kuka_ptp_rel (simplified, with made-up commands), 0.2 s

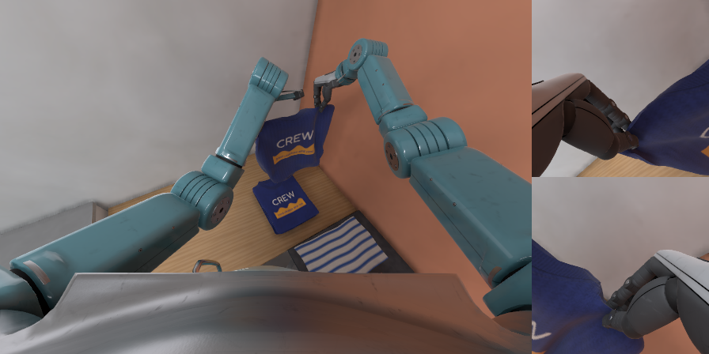R joints 68 9 -24 40 37 -69 -18, 670 -192 1410, 0 0 -100, 90 43 0, 2, tips 15 30 125, 21 46 124, 4 48 126. L joints 48 -21 -21 70 -28 -98 46, 564 28 1409, 0 0 -100, -90 -43 0, 1, tips 16 -32 125, 21 -49 125, 4 -48 126. Torso joints 747. Base. Head 0 55. Camera 82 0 1794, 57 0 -82, 0 -100 0

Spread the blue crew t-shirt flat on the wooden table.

R: PTP_REL {A1 -3.13, A2 1.23, A3 -0.44, A4 7.31, A5 -2.05, A6 -2.24, A7 5.76}
R: GRIP(0.0)
L: PTP_REL {A1 0.07, A2 2.49, A3 -1.57, A4 1.80, A5 3.78, A6 0.00, A7 -1.57}
L: GRIP(0.0)
SET_torso({t1 -0.9})
